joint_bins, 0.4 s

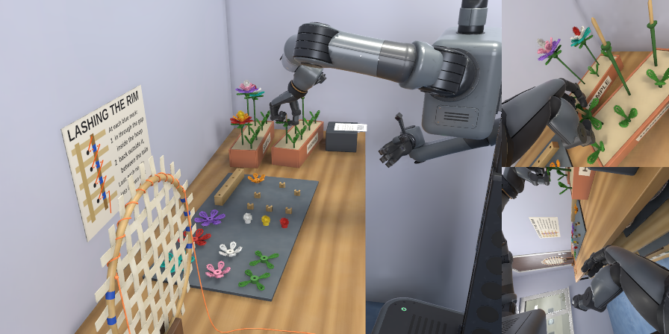R joints -43 15 -10 111 -75 83 -160, 217 -57 941, -34 83 44, 64 55 -53, 50, tips 17 13 124, 27 79 125, 6 80 125, -16 80 121. L joints 98 49 -95 96 -112 55 -109, 578 6 990, 0 0 -100, -99 15 0, 14, tips 17 -25 107, 26 -67 109, 6 -44 75, -13 -40 66. Torso joints 683. Base. Camera -25 1328 1491, 45 -79 -41, -88 -47 -5

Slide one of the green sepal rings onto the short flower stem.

128 128 128 128 128 128 128 134 128 128 128 128 128 128 128 128 128 128 128 128 128 128 128 128 128 128 128 14 128 124 128 127 135 128 128 128 128 128 128 128 128 128 128 128
